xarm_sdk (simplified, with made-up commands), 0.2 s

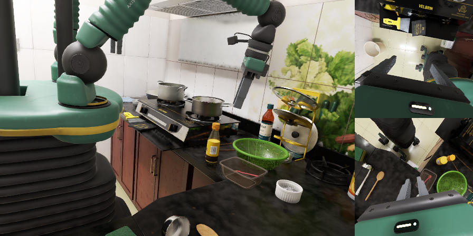R 495 -315 314, -7 20 -98, 61 78 12, 22. L 300 406 426, 0 0 -100, 0 -100 0, 110. Base. Camera -38 -872 450, 48 84 -26, 88 -48 9
right.set_servo_cartesian([495.3, -314.9, 313.8, 173.2, -10.5, 143.1])
right.set_gripper_position(167)
left.set_servo_cartesian([299.6, 406.3, 425.6, 180.0, 0.1, 0.0])
left.set_gripper_position(850)
base.move(0.0, 0.0, 0.0)

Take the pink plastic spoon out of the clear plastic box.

right.set_servo_cartesian([509.8, -319.9, 292.8, 172.7, -13.7, 134.2])
left.set_servo_cartesian([299.5, 406.2, 425.7, 180.0, 0.1, 0.0])
base.move(0.0, 0.2, 0.0)
